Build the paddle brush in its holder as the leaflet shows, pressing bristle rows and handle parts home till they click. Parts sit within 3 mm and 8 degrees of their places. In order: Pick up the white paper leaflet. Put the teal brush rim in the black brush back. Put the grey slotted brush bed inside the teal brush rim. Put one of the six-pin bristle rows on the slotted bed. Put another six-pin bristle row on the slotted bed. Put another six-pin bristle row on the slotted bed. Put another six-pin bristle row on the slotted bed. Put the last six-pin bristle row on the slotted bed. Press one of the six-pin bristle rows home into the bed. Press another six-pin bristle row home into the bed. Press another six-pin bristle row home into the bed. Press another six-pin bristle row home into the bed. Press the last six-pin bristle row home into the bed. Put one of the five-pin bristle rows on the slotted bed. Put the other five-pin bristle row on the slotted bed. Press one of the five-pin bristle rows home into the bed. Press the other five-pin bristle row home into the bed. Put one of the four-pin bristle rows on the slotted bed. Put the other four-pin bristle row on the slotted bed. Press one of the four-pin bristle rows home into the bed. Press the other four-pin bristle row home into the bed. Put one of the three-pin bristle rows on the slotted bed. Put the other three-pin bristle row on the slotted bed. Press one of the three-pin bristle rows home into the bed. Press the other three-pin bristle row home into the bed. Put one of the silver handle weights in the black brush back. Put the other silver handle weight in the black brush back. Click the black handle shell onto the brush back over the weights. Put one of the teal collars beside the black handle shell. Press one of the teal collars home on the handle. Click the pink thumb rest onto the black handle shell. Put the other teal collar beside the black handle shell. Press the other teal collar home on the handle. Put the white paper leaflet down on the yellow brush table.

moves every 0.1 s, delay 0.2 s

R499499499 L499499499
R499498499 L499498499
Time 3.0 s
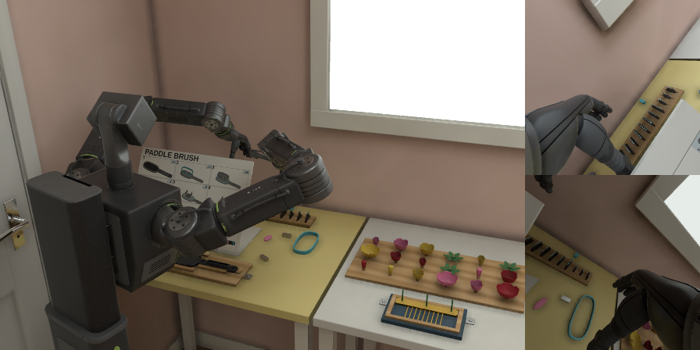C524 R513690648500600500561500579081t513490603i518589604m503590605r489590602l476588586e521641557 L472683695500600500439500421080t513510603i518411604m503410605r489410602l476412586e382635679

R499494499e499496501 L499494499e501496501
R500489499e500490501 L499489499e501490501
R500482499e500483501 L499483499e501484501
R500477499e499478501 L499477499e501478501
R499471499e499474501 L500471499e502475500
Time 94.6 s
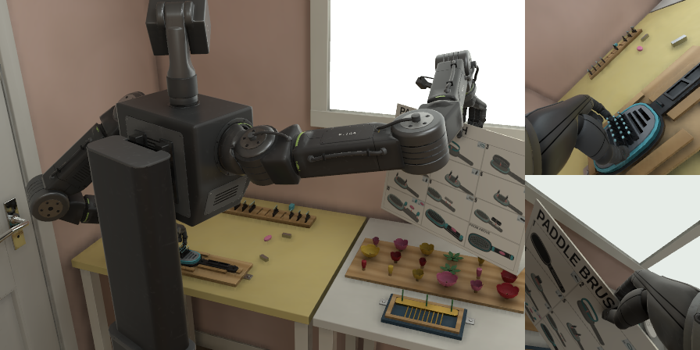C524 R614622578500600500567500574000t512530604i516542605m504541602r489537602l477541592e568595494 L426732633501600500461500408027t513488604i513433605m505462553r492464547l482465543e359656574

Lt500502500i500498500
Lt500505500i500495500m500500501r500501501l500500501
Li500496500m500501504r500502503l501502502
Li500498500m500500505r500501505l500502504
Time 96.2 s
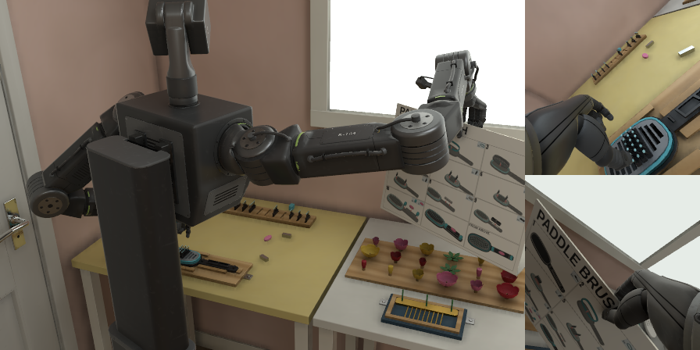C524 R614622578500600500567500574000t512530604i516542605m504541602r489537602l477541592e568595494 L430724638501600500461500408038t513495604i513426606m505463562r492466555l482467549e358657580

L536498555500499500500
L536499555
L536499555
L536498555
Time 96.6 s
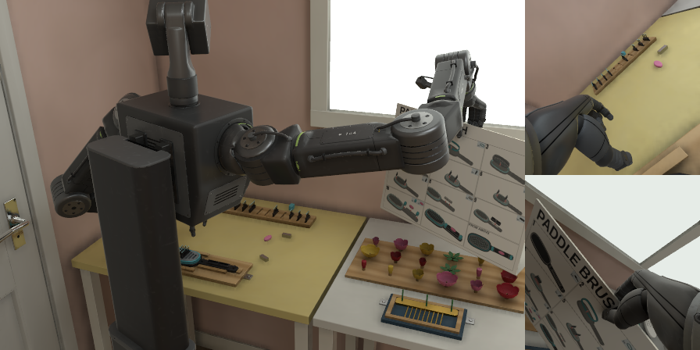C524 R614622578500600500567500574000t512530604i516542605m504541602r489537602l477541592e568595494 L441724656501600500461500408038t513495604i513426606m505463562r492466555l482467550e366666597

L536498555
L536499555
L536499555
L536499555
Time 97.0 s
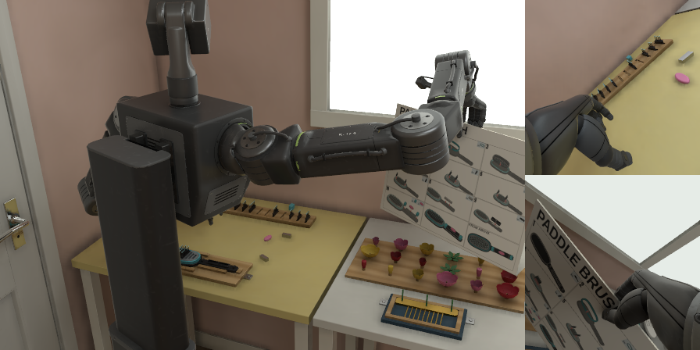C524 R614622578501600500567500574000t512530604i516542605m504541602r489537602l477541592e568595493 L453724674500600499462500408038t513495604i513426606m505463563r492466555l482467550e380673612

L537499554500500500500
L537499554
L536499553
L534501550
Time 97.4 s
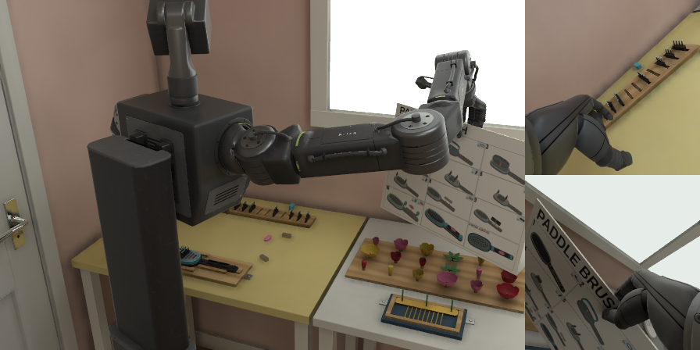C524 R614622578501600500567500574000t512530604i516542605m504541602r489537602l477541592e568595493 L465724692500600499462499408038t513495604i513426606m505463563r492466555l482467550e396675625

L526509539
L517516525
L508515511
L502509503
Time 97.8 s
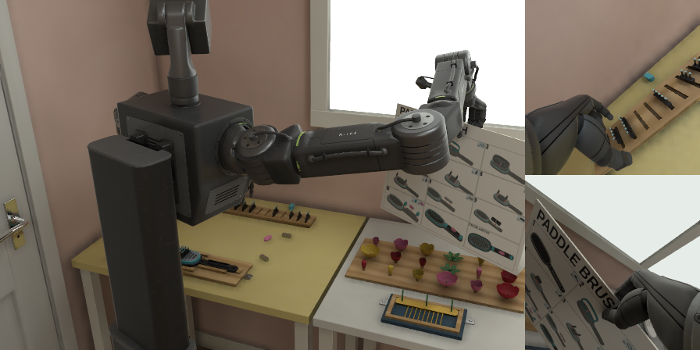C524 R614622578501600500567500574000t512530604i516542605m504541602r489537602l477541592e568596493 L477725709500600498462499408038t513495604i513426606m505463563r492466555l482467550e414671636

L499504500501500500500
hold
hold
hold
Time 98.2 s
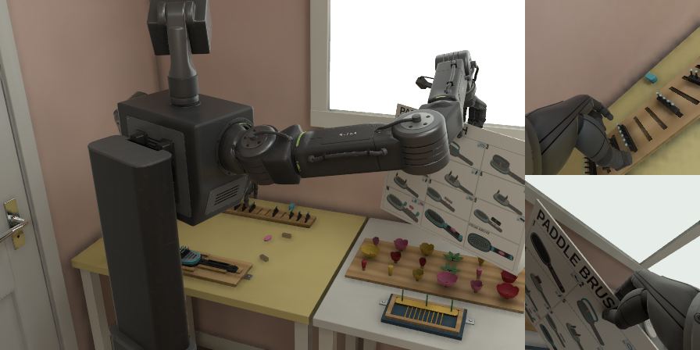C524 R614622578500600500567500574000t512530604i516542605m504541602r489537602l477541592e568596493 L479729712500600499462499408038t513495604i513426606m505463563r492466555l482467550e418671637

hold
L499499499
hold
hold
